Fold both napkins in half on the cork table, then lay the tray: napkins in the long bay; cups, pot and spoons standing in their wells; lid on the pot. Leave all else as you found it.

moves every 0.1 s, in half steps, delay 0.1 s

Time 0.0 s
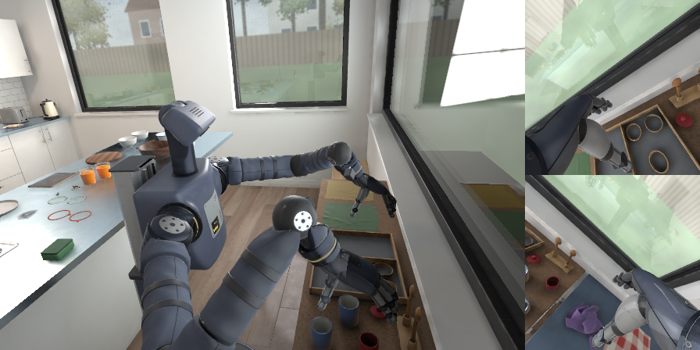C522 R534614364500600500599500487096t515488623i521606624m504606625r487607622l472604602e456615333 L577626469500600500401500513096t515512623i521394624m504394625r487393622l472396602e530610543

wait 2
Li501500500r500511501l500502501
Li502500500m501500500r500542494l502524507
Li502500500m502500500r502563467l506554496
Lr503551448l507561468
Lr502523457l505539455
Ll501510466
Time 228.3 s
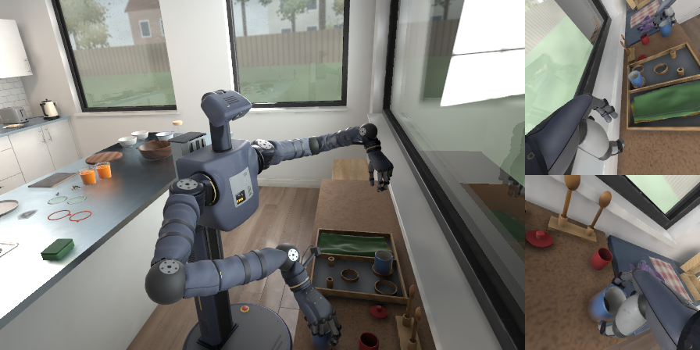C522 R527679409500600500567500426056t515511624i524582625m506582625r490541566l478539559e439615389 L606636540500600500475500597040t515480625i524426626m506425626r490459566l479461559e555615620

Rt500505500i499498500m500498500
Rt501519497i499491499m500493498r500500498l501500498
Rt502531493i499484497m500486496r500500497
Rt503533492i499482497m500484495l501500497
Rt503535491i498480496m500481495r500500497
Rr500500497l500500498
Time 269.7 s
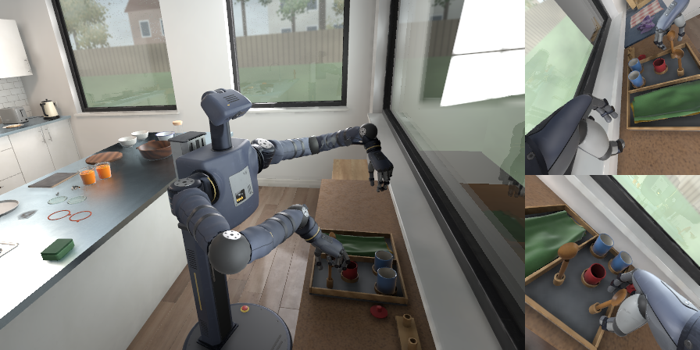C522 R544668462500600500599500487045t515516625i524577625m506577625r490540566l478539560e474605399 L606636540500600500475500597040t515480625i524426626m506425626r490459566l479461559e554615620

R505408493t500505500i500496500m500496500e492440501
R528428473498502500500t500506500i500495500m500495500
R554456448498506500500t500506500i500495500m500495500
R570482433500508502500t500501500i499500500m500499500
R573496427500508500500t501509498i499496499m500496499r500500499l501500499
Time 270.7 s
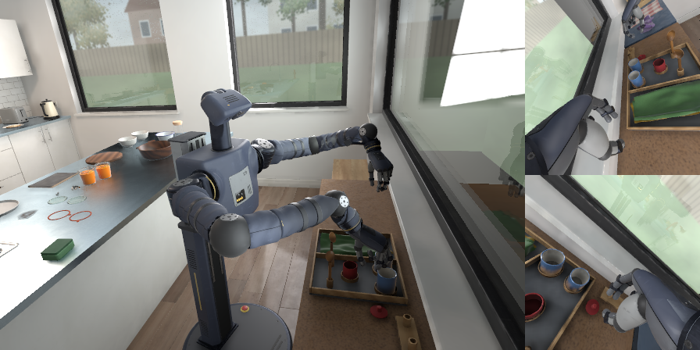C522 R569651437499600500598501478025t515529624i523569625m506569625r490540565l479539559e476596400 L605636540500600500475500597040t515480625i524426626m506425626r490459566l479461559e554615620

R516594485498502498500
R504588497l500500499
R500570500
R498540500
hold
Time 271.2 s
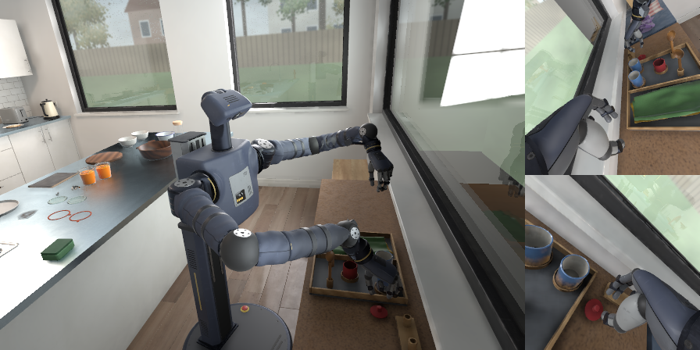C522 R574672432500600499597500476030t515525625i524570626m506570626r490540566l478539560e480608402 L606636540500600500475500597040t515480625i524426626m506425626r490459566l479461559e555615620

hold
hold
R500520498
R500542498
R498552500e505520505
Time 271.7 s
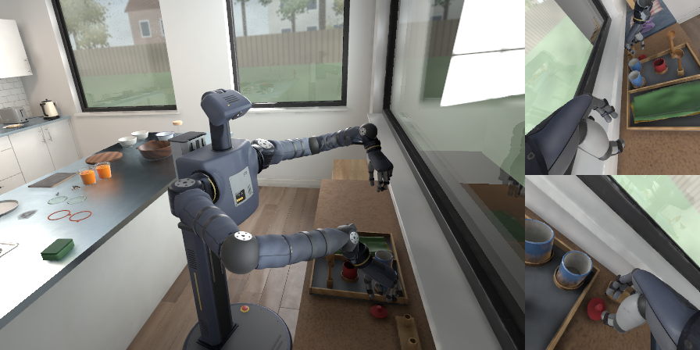C522 R574675432500600499597500476030t515525625i524570626m506570626r490540566l478539559e480609402 L605636540500600500475500597040t515480625i524426626m506425626r490459566l479461559e555615620

R500546500
R500528502
hold
R500500500
Rt500505500i500494500m500495500
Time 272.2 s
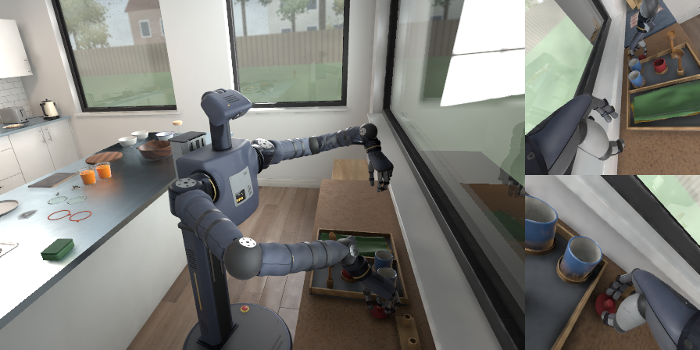C522 R574685432500600499597500476030t515525625i524570626m506570626r490540566l478539559e481614404 L606636540500600500475500597040t515480625i524426626m506425626r490459566l479461559e555615620

Rt500505499i499496499m500497499r500500499
Rt501516496i499491498m500492497r500500497l501500498
Rt500504499i499497499m500497499r500500499l501500500
Rt501511497i499493499m500494498r500500498l500500499
Rt500496501i500501500m500501501r500500501l500500501
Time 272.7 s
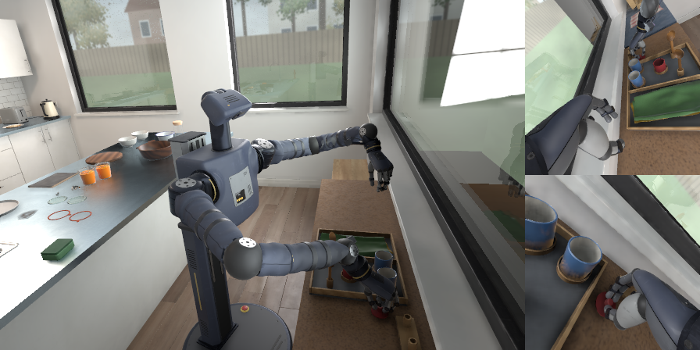C522 R574685432500600499597500476012t515535623i523562624m506563624r490540565l479539558e481614404 L606636540500600500475500597040t515480625i524426626m506425626r490459566l479461559e555615620

Rt500504499i500497499m500498499r500500499l500500499
Rt501506498i500497499m500498499r500500497l501500497
Rt500503500i500498500m500498500
Rt500500501m500500501r500500497
Rt500498501i500500501r500500497l500501498
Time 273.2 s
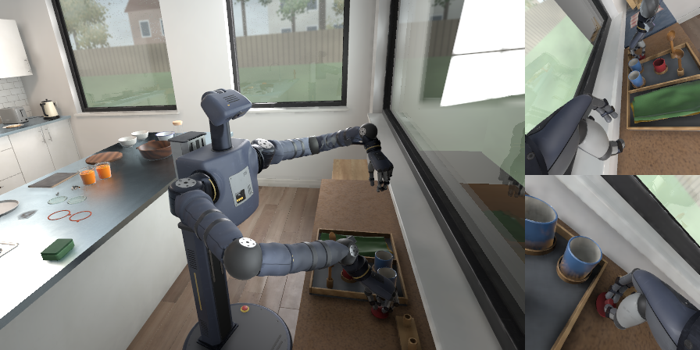C522 R574685432500600499597500476009t515537623i523560624m506561624r490540562l479539556e481614404 L606636540500600500475500597040t515480625i524426626m506425626r490459566l479461559e555615620

Rr500501498
Ri500499500m500499500
Rr500501500
Rt500501500
Rl500500501
hold
R500496500i500499500
R500476500
R498452502
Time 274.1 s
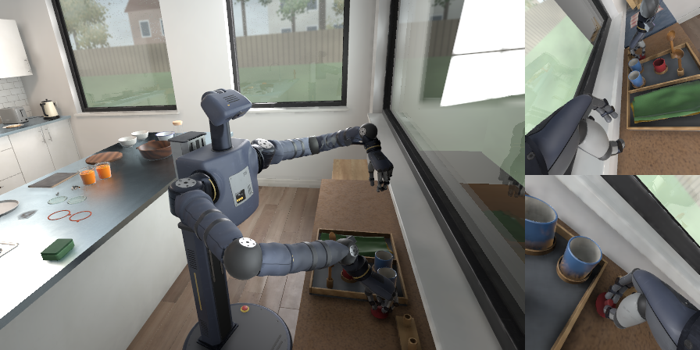C522 R574685432500600499597500476010t515536623i523560625m506560624r490541560l478540555e481614403 L606636540500600500475500597040t515480625i524426626m506425626r490459566l479461559e555615620

R494432515
R489426532502498500500m500499500
R483442558502496500500e504466501
R479466579500496502500
R477482589500494502500
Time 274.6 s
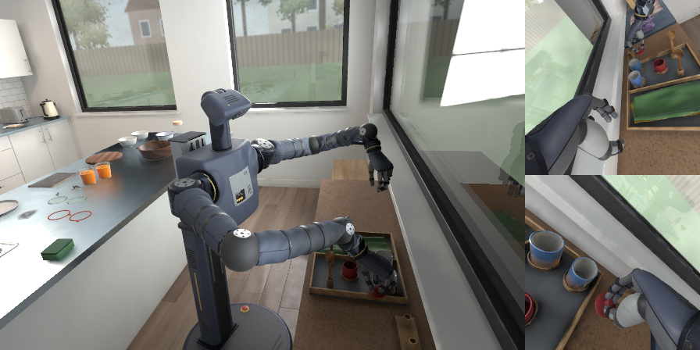C522 R571668441500600500598500478010t515535623i523560625m506560624r490541560l478540555e481605403 L605636540500600500475500597040t515480625i524426626m506425626r490459566l479461559e554614620

R475488591500494500500t500502500i500498500
R473488592500496500500t500503499i500498499l501500499
R473490590500496500500m500499500r500501499e533494525
R477492577500496500500t500504499m500498499e528490524
R482494562500496502500t500504499i499498500r500501498l500501498
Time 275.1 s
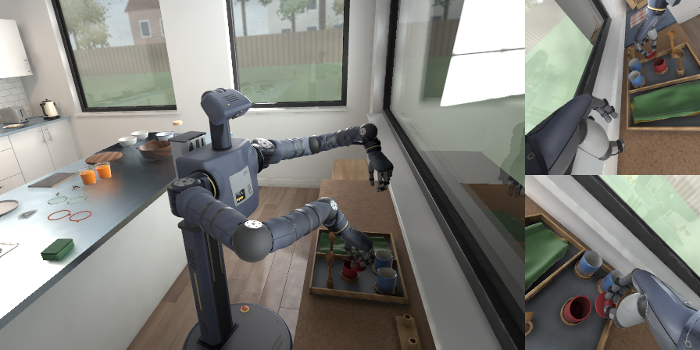C522 R565665463500600500598499482009t515536623i524559625m506560625r490541560l479540554e487604408 L605636540500600500475500597040t515480625i524426626m506425626r490459566l479461559e554614620

R490496534
R496498511t500502500m500499500
Rt500503499m500498500
Ri500498499l500500501
R500502500t501504499
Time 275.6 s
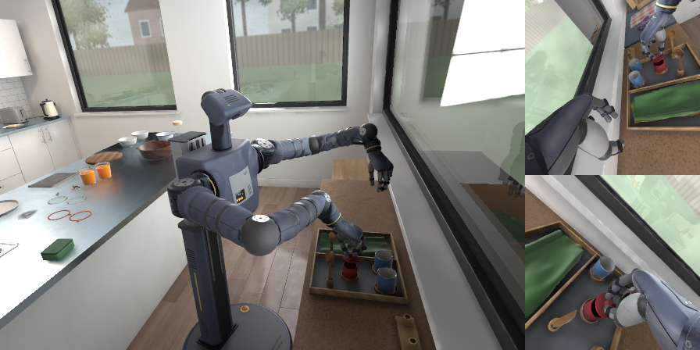C522 R563664472500600500599500484008t515536624i523559625m507560625r490542558l479541552e491603411 L606636540500600500475500597040t515480625i524426626m506425626r490459566l479461559e555615620

R500516500
R500530500
R498534498
R498530500
R500518500
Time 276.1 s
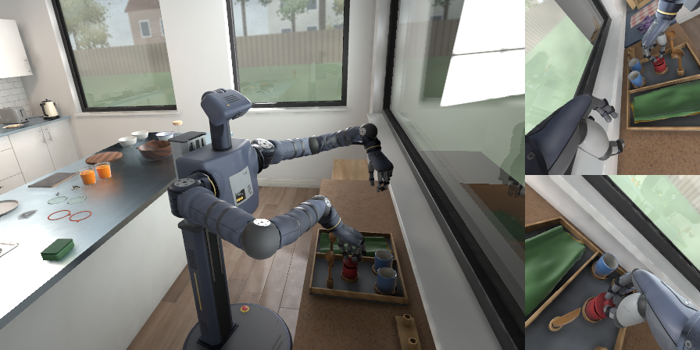C522 R563669472499600500599501484008t516536624i523559625m507559625r490542558l478541553e491607411 L606636540500600500475500597040t515480625i524426626m506425626r490459566l479461559e555615620

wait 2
Rt500503499
Rt500501500i500499500m500499500
Rt500499500i500501500m500501500
Rt500498500i500502500m500502500
Rt500497500i500504500m500504500
Rt500495500i500505500m500505500
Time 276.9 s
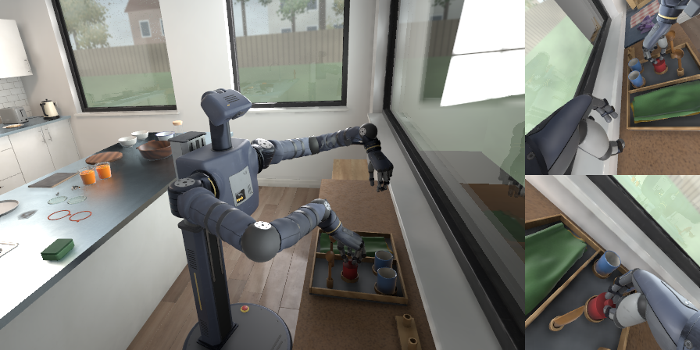C522 R563672472500600500599500484010t516535624i524560625m507560625r490542558l478541553e491608411 L606636540500600500475500597040t515480625i524426626m506425626r490459566l479461559e554615620

Rt500493500i500505500m500506500r500498503l500500502
Ri500504500r500499505
Rl501498503
Rt500498500r500500503l501498503
Rr500500502
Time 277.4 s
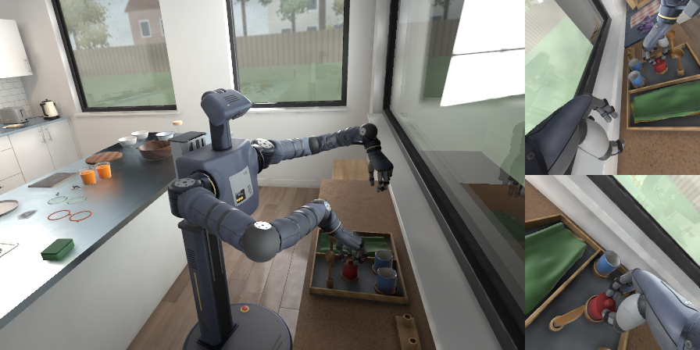C522 R563672472500600500599500484024t515528624i524567625m507567625r490541562l478541555e491608411 L606636540500600500475500597040t515480625i524426626m506425626r490459566l479461559e554615620

Rr500500502l500500502
Rr500500502l500500502
hold
Rr500499501
R500496500
R500476500
R500450500e497468494
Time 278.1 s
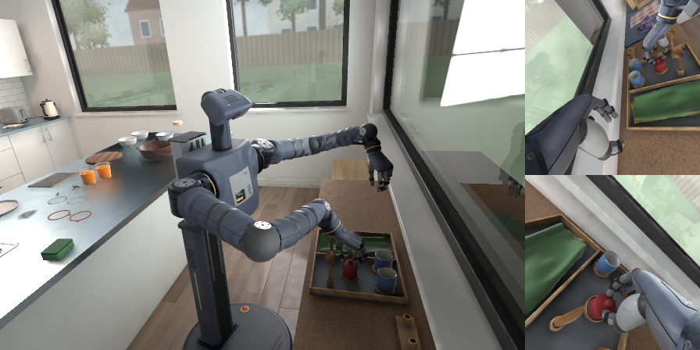C522 R563671472500600500599500484025t515527624i524567625m507567625r490540566l479539559e491608411 L606636540500600500475500597040t515480625i524426626m506425626r490459566l479461559e555615620

R498426500e495452495
R497412496t500494500i500506500m500505500e491444493
R489408486500504500500t500486500i500514500m500514500
R481414471500508500500t500484500i500516500m500516500
R469428450500514500500
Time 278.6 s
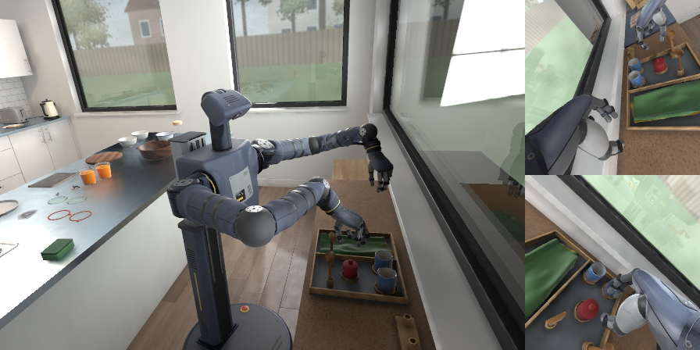C522 R561650470500600500598500482043t515518624i524576625m507576625r490540566l479539559e489596410 L606636540500600500475500597040t515480625i524426626m506425626r490459566l479461559e555615620

R459448436502518500500
R453464427502522500500e436478460
R451474425500522500500
R458480434498520502500
R467484449500516502500
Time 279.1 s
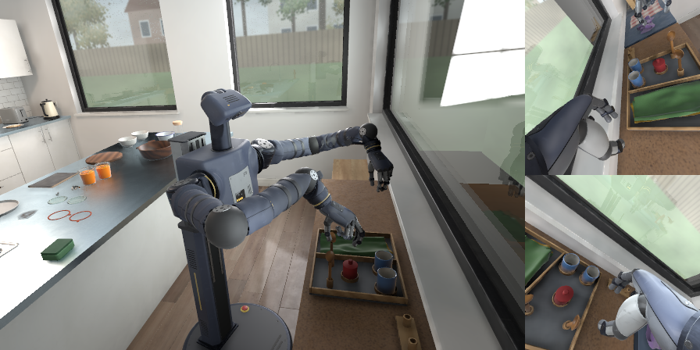C522 R549638452501600501593499464059t515509624i524584625m507584625r490540566l479539559e474590400 L605636540500600500475500597040t515480625i524426626m506425626r490459566l479461559e555615620

R483492472
R494498491
hold
hold
hold
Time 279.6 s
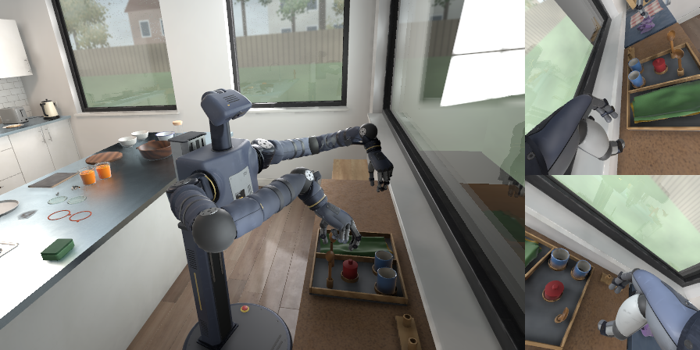C522 R546636447500600501591500460060t515509624i524584625m507584625r490540566l479539559e467589397 L606636540500600500475500597040t515480625i524426626m506425626r490459566l479461559e555615620

hold
hold
hold
hold
hold
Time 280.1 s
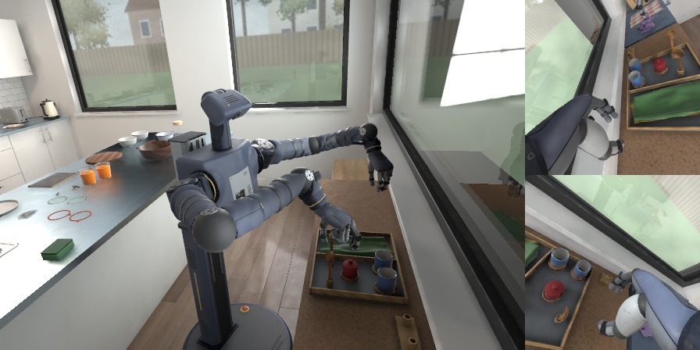C522 R546636447500600501591500460060t515509624i524584625m507584625r490540566l479539559e467589397 L606636540500600500475500597040t515480625i524426626m506425626r490459566l479461559e555615620

hold
hold
hold
hold
hold
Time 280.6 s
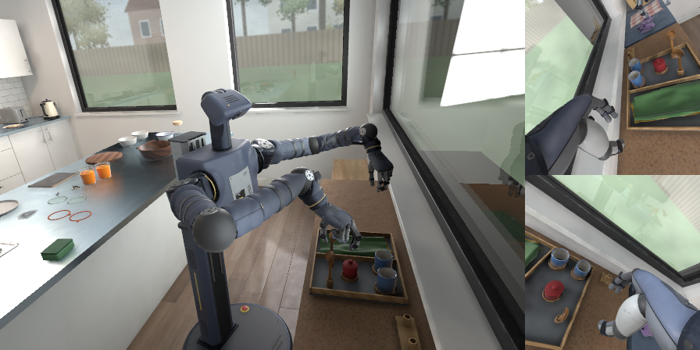C522 R546636447500600501591500460060t515509624i524584625m507584625r490540566l479539559e467589397 L606636540500600500475500597040t515480625i524426626m506425626r490459566l479461559e555615620

done
